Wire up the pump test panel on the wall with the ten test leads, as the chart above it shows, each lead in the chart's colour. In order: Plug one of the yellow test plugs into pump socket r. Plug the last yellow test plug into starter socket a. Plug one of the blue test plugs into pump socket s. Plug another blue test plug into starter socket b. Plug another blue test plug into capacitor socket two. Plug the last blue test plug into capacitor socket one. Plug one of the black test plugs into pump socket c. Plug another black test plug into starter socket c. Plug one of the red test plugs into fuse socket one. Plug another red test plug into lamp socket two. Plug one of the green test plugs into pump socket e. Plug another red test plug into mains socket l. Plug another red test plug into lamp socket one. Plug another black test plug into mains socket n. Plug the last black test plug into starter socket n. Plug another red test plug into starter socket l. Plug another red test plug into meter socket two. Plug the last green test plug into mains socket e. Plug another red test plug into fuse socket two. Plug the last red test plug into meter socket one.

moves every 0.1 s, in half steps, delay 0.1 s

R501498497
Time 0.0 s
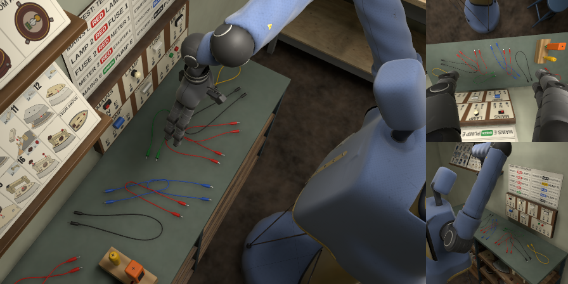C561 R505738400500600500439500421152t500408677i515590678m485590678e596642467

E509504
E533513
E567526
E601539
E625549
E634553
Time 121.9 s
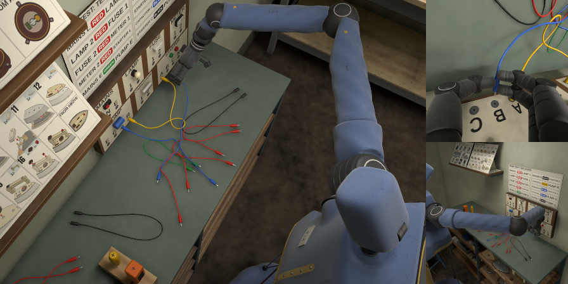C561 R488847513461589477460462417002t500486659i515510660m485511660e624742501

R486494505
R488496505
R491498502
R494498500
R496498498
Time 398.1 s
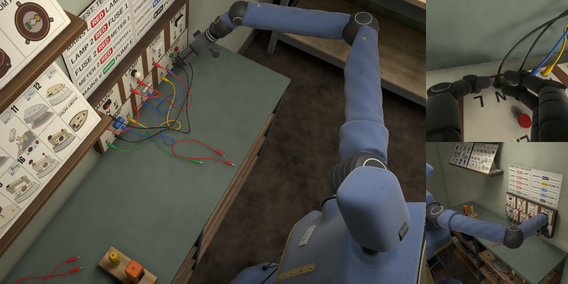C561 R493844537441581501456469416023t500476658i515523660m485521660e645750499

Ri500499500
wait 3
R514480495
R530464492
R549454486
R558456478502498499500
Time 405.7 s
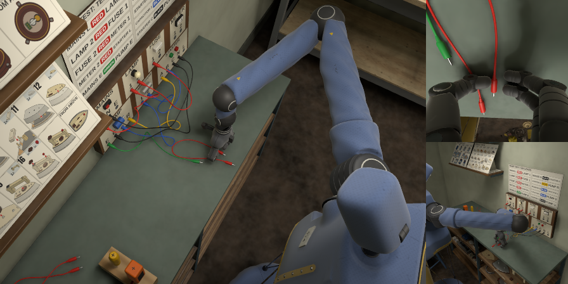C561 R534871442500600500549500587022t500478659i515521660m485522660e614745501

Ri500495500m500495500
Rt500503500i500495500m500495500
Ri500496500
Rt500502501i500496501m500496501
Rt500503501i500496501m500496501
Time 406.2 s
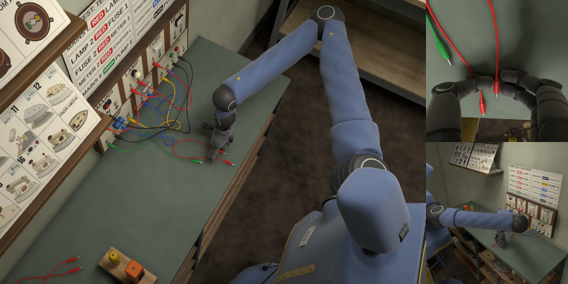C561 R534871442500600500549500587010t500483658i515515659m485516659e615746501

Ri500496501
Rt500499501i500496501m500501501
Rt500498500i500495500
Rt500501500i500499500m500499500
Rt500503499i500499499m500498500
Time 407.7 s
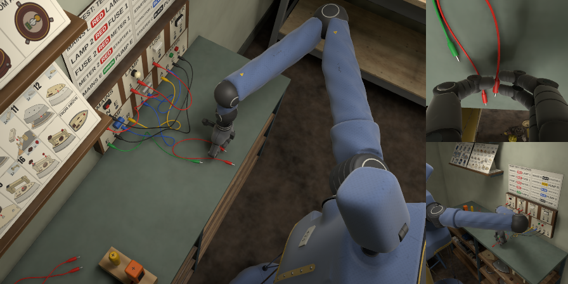C561 R534864442500600500549500587005t500485658i515511659m485513660e617743501

hold
hold
R502480499500502500500i500498500
R504460502500506500500
R508448506499516498500
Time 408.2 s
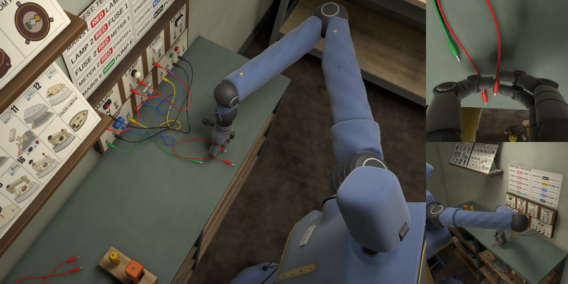C561 R534862442500600500550500587005t500485658i515511660m485513660e618741501

R512442511499526496500t500503499i500497499
R514438517499534496500
R517434520497542497500
R521432524496548495500
R522430526495550494500e549488495
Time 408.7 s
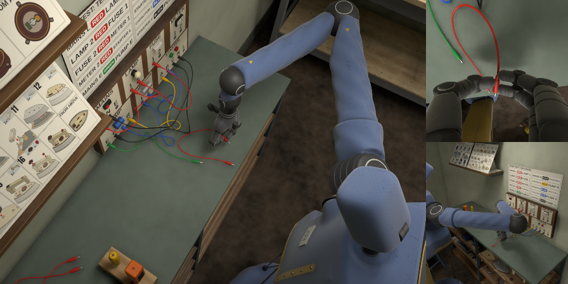C561 R538846447501600498573501568005t500485658i515511660m485513660e629739500

R518442527495548494500e543482494
R513454524496542495500e537478494
R510460523497540497500e533472492
R508460533496546495500e533476492
R504460544496554495500e533480492
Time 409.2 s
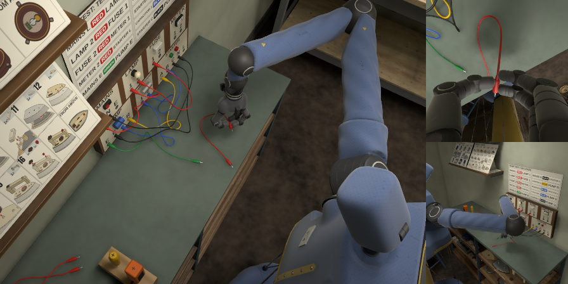C561 R542833454502600493595500533005t500485658i515511660m485513660e640733499

R502468554496560493500e529482493
R496476565495566491500e523488496
R486486576493570492500e513496497
R480496584493572492500e507500499
R476504588493572492500
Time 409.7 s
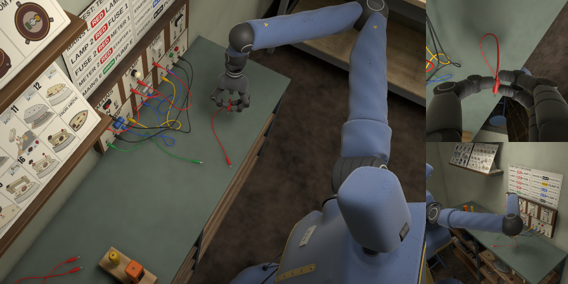C561 R540827472502599485596494474005t500485658i515511660m485513660e644730497

R474510589493572492500
R473512590493574495500
R474512589492572497500
R475512590490572498500e500514503
R475512590492572499500e501510502
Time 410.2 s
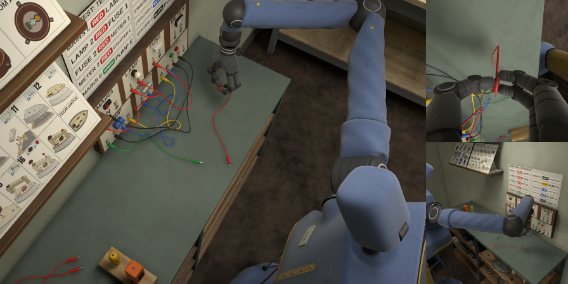C561 R532831496496597477559484421005t500485658i515511660m485513660e643733498

R474510589493572501500e504514502
R474512586493572504500e504520502
R474512583493568504500
R475512578494564505500
R471512570495558507500
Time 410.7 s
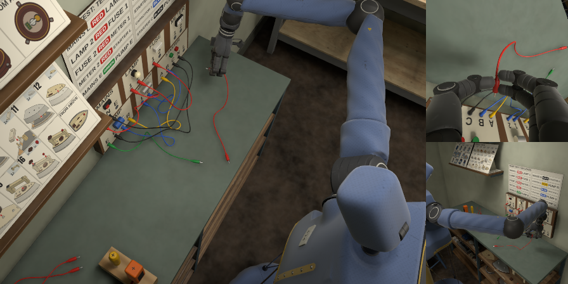C561 R525835520480595476500475403005t500485659i515511660m485513660e643736499

R467516566495552507500
R462520560497544505500
R457522548500534506500e471498504
R456522535501524504500e461498504
R460522524501516504500e464506505
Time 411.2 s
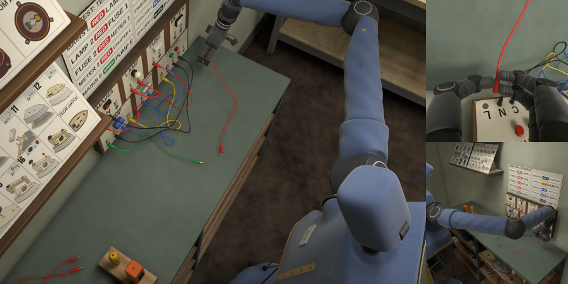C561 R515841536468593483462471412005t500485659i515511660m485513660e637737499

R465520515503508503500e464516505
R471516509e467522505
R476510505e470524505
R483508502501500502500e477520504
R489504499
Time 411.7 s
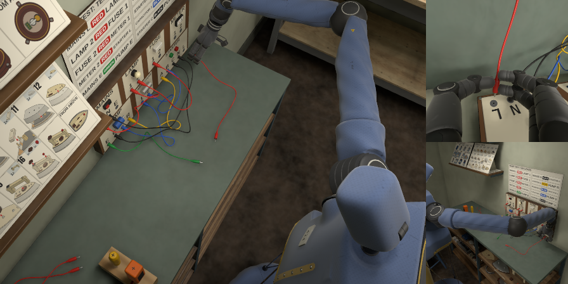C561 R506846541466593485458470414005t500485659i515511660m485513660e630741500

hold
hold
hold
hold
R491494502
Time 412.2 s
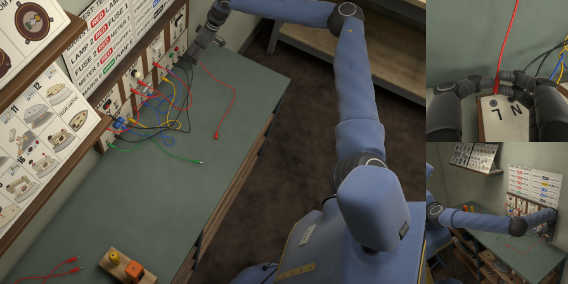C561 R505847541466593485458471414005t500485659i515511660m485513660e630741500

R484492506
R482492507
R487496506
R490496504
R491498502
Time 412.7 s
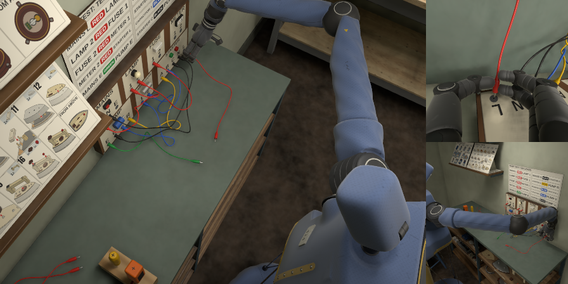C561 R502846543466593485458470414005t500485659i515511660m485513660e625741501

R493498501
R494498500
hold
Rt500503499i500497499m500497499
Rt500504498i500497498
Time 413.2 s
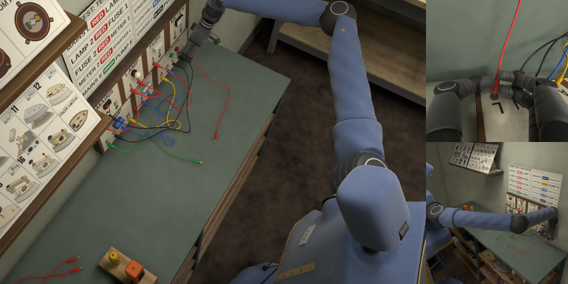C561 R500847544466593485458471414003t500486658i515510660m485512660e623740501

Ri500496498m500496498
Rt500505498
hold
Rt500506497i500495497m500495498
R500494500501502502500i500494497
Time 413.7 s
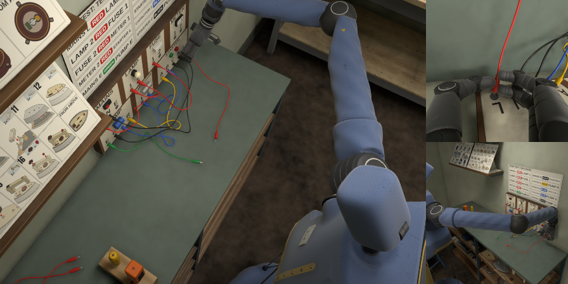C561 R500847544466593485458471414003t500486658i515510660m485512660e623741501

R500492500m500494498
R500488500502502506500
R498486501502504509500m500495498
R500486503502506509500
R500486503502506509500i500495498
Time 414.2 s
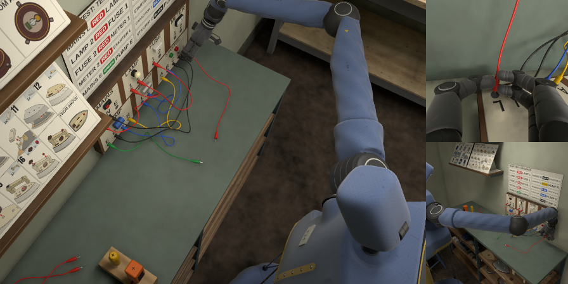C561 R500846544462591487457470415002t500486659i515509660m485512661e628742501

R498486501t500506497i500496498
R496486501501502504500
R496486501
R497488500
R497490500501500502500
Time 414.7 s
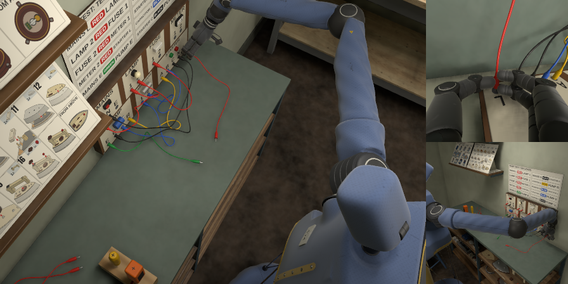C561 R500844545458590489456469416003t500485660i515509660m485512661e631743500

hold
Rt500506496
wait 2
R496494498t500510494i500493497m500492496
R493492498t500516490i500489494m500488493
R492490499501500502500i500488493m500487492
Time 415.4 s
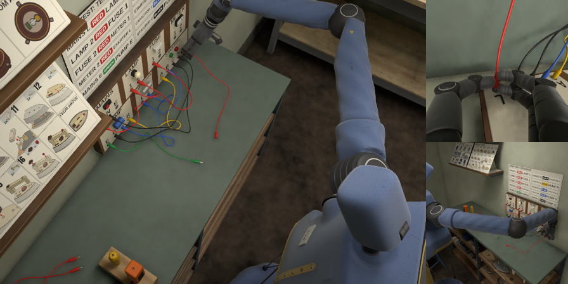C561 R500844545458590489456469416002t500485660i515509660m485511661e631743501

R493488498503500503500t500517489i500488493
R492486499504500507500i500487493m500486492
R490486501505502509500t500518488
R490488501505502509500
R489488502506502510500t500520486i500486492m500485491
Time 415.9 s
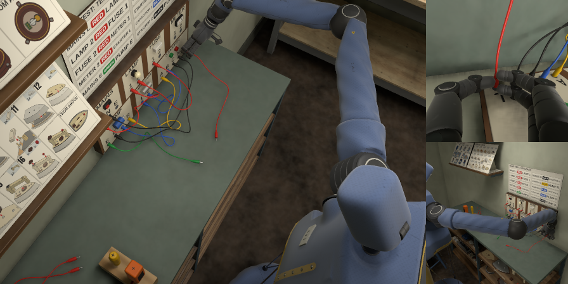C561 R499843546455589492455469416002t500485661i515508660m485511661e634744500

R487490501505502512500
R486490502506504513500
R486490502505504512500
R484490503506502510500t500521485i500485491m500484490
hold
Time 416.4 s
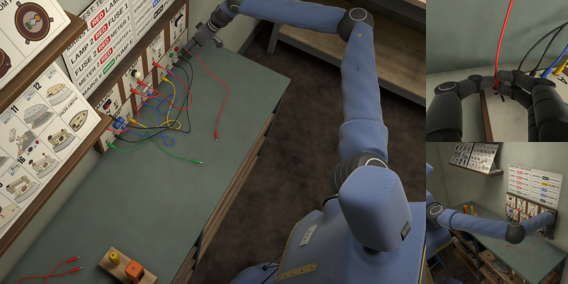C561 R499844546448585496455469416002t500485661i515508659m485511661e640747500

hold
R487486501
R490484501
R491482502501500504500
R489480502502500506500
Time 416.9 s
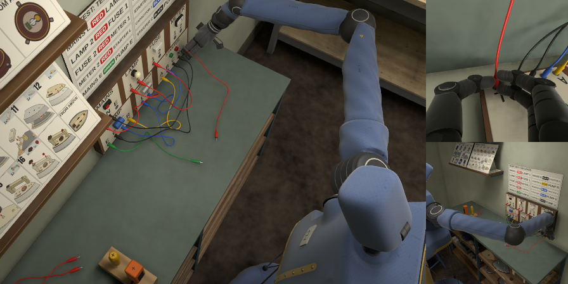C561 R499844546447585497455469416002t500485661i515508659m485510661e642747500

R486482502504500507500
R486488499504500507500t500521485i500483491m500495498
R487492498504500507500
R487494498
R487496498
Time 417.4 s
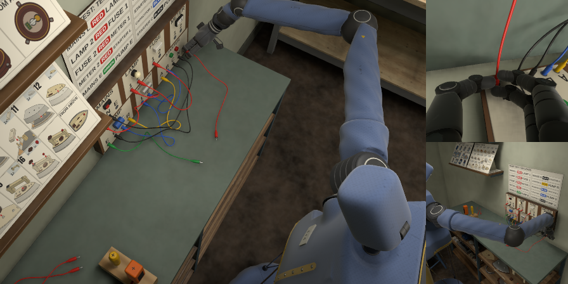C561 R498843546444583500455469416000t500486660i515509660m485499655e644748499

R486498496
hold
hold
hold
R495496497
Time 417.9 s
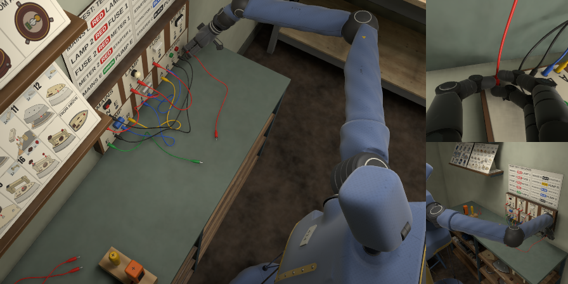C561 R498844546443582500455469416000t500486660i515509660m485499655e644748499

R502498496
R505498496
R503496495501498502500
R500496494
Rt500521485i500481490m500494497
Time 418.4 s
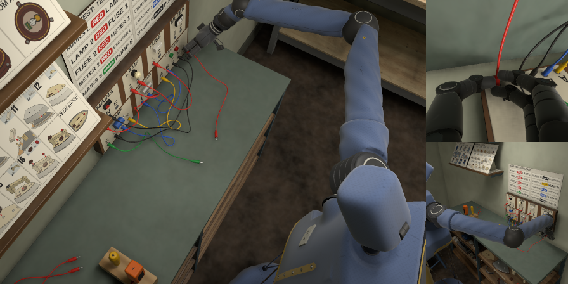C561 R498844546443582500456469416000t500487660i515510661m485499655e645749499

Rm500495497
Rt500514490i500488493m500501500
Rt500501495i500501497m500513503
Rt500491499i500511499m500515503
Rt500489500i500512499m500519504
Rt500489501i500512501m500513503
Rt500496500i500505501
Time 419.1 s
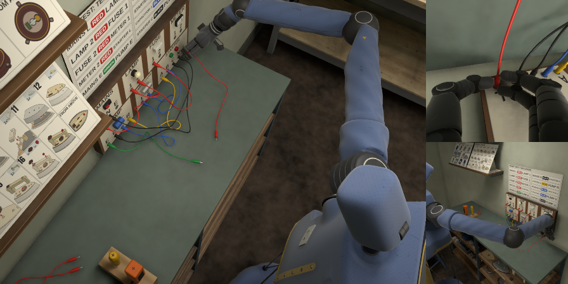C561 R498844546443582500456469416016t500479659i515519659m485516659e646749499

hold
Ri500499500
Rm500501500
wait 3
R514480495
R529466493
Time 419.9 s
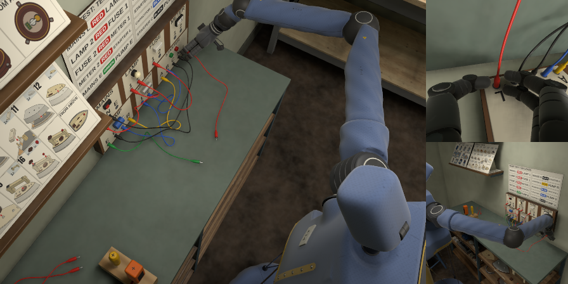C561 R499844546443582500456469415023t500477659i515522660m485521660e647749499

R546456486
R557458477499498498500
R562460462501486492500
R561468445504470483500
R542478429508454472500
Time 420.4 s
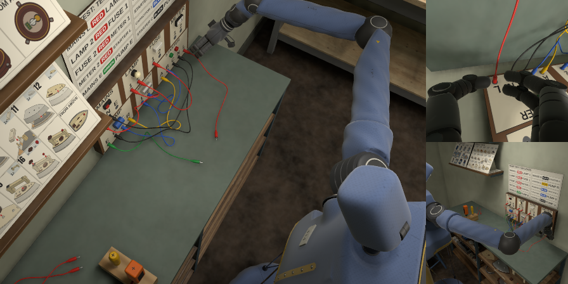C561 R512834540445584497461471412023t500477659i515522660m485522660e659751496

R524488418513440463500e428458515
R511498409515430463500e408446516
R509502407518428466500e411454514
R514508400519426470500e424464510
R517516398517426477500e439468506
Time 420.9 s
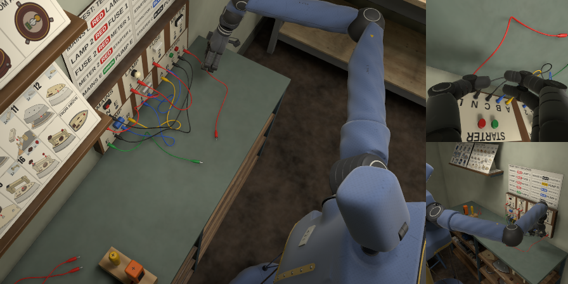C561 R519833519475596488510490401023t500477659i515522660m485522660e643742499

R519524394514426483500
R520526392512426487500
R519530391511426491500
R520532389508426493500
R522532391509426495500
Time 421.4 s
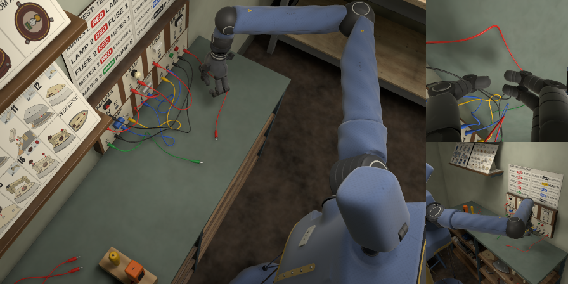C561 R524841491494599491569497428023t500477659i515522660m485522660e635739500

R520530392507428496500e473492502
R520530401507434499500e474494501
R518528410507440499500e479496503
R517528422506448500500e480500501
R514526434503456500500
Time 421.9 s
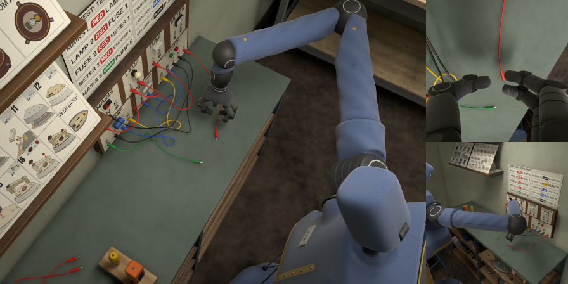C561 R530849466500600498598499481023t500477659i515522660m485522660e628737500

R511524448503466500500
R508524461501474502500
R505522475501486502500
R504516489500494500500
R503506495
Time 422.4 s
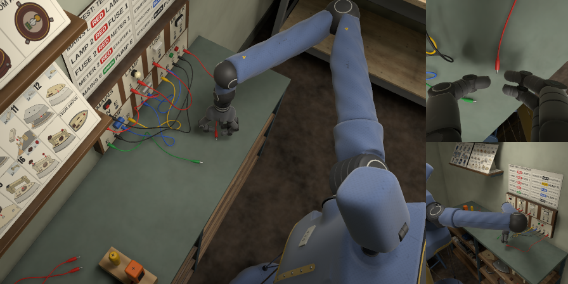C561 R532856456500600500600500505023t500477659i515522660m485522660e624738500

R502500496
hold
hold
hold
R501510507
R500524518501502502500
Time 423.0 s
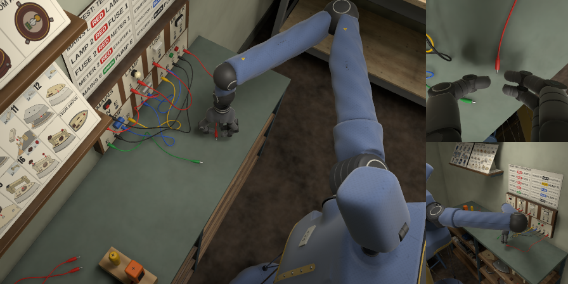C561 R532858456500600500600500505023t500477659i515522660m485522660e624739500

R501534526
R501536526
R503534519
R501532510e501508502
R500528503
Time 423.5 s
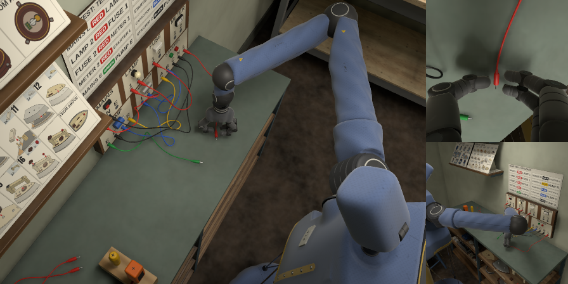C561 R532868462500600500600500504023t500477659i515522660m485522660e624742501

R500522500
R502516499
R502510499e507514502
R503508497e510518502
R503508497500502500500e503512500
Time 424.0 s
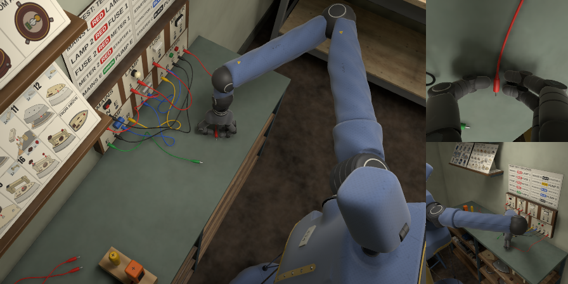C561 R532871462500600500600500505022t500477658i515522659m485521659e624744501

Ri500500501
hold
Rm500501502
Ri500500502
R502506499
R502500499i500501502
R501498502i500501502m500501502
R501502502
R502506499
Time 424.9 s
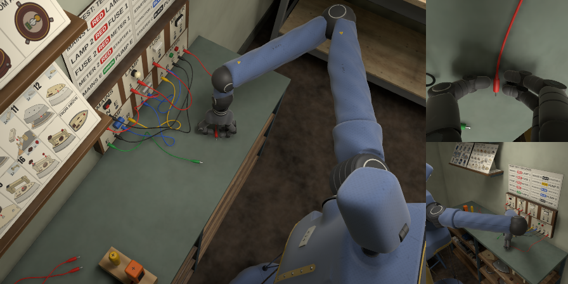C561 R532871463500600500600500504022t500477659i515521660m485521660e624744501

R502508499m500502502
hold
hold
Rt500505500i500496501m500496501
hold
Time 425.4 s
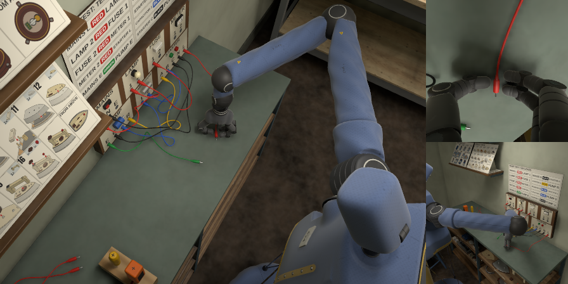C561 R532871463500600500600500504021t500478658i515521660m485521660e624744501

Ri500495500m500495500
Rt500503501i500496501m500496501
Ri500496501m500496501
R502506496t500502501i500496501m500496501
Rt500503501i500496501m500496501
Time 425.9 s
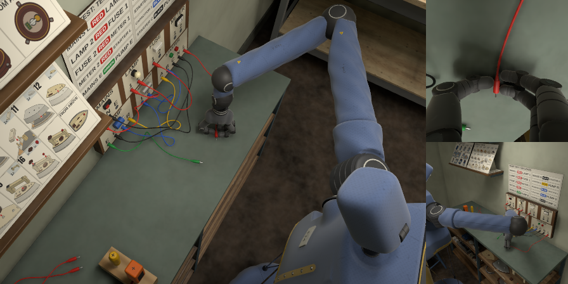C561 R532871463500600500600500504009t500483658i515514659m485514659e624744501

Ri500496501m500496501
Rt500498501i500496501m500501501
Rt500498500i500495500
Ri500495500
hold
